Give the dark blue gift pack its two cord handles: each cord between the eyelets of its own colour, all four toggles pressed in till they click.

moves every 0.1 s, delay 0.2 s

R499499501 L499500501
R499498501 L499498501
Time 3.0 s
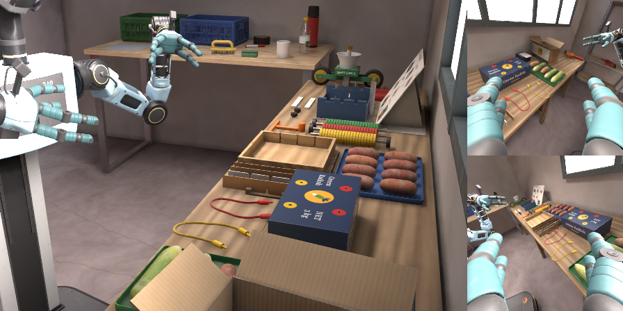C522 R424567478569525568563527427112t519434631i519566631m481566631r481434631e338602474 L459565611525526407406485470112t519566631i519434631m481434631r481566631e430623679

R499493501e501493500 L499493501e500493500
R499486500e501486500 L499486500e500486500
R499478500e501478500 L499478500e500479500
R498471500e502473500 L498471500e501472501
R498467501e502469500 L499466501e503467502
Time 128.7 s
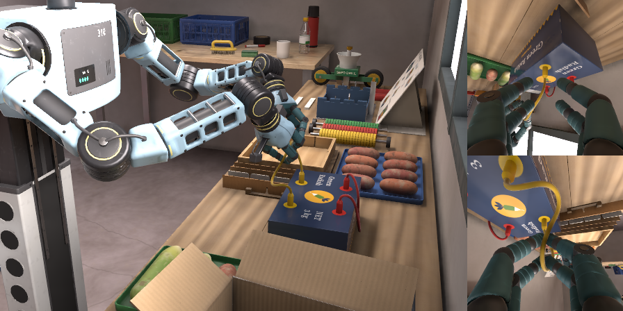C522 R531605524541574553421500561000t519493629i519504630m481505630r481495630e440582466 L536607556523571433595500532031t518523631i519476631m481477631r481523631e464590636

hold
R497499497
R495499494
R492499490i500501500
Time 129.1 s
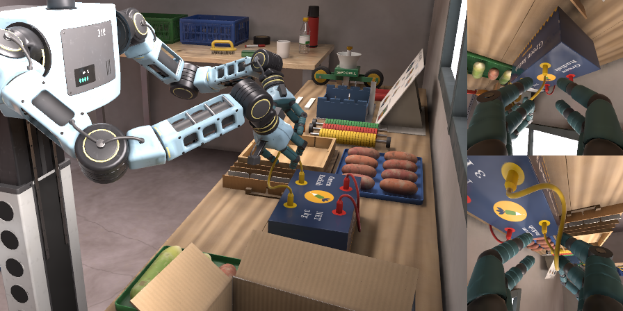C522 R531606523541575553421500561032t519475631i519524631m481524631r481476631e439582465 L536605558522571433595500532031t518523631i519476631m481477631r481523631e464589637

R490499488
R489499487
R489498487
R488498485
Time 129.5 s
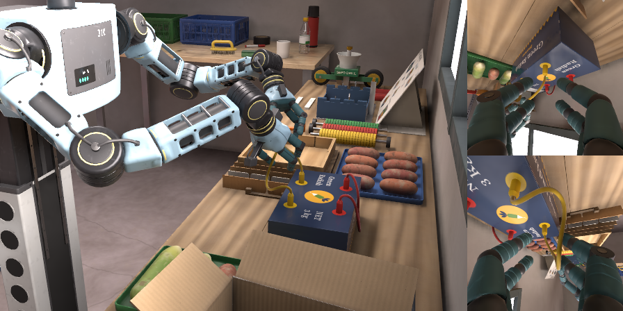C522 R529606520541575553421500561034t519475631i519525631m481525631r481474631e438583463 L536605558522571433595500532031t518523631i519476631m481477631r481523631e464589637

R487496484
R484495480
R482493477
R482493476
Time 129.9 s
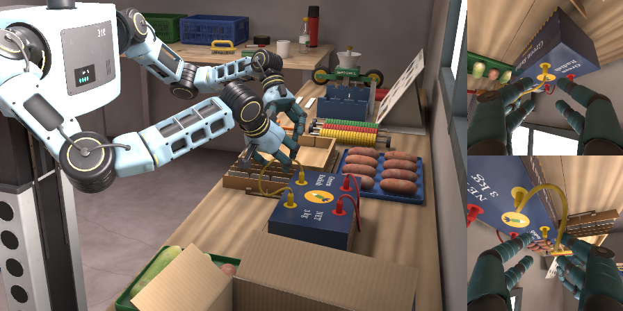C522 R525605515541575553421500561034t519475631i519525631m481525631r481474631e434584459 L536605558522571433595500532031t518523631i519476631m481477631r481523631e464589637

R483493478
R488495484
R492497491
hold
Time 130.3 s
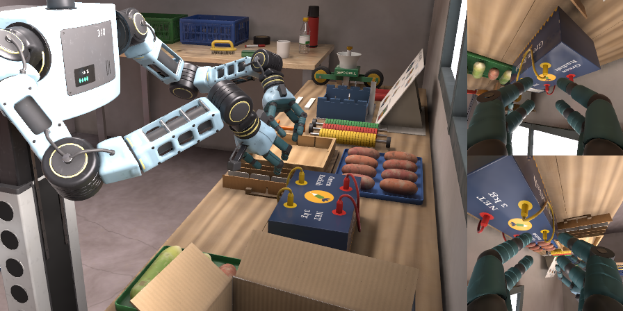C522 R520603508541574553421500561034t519475631i519525631m481525631r481474631e429585453 L536605558522571433595500532031t518523631i519476631m481477631r481523631e464589637

hold
hold
hold
hold
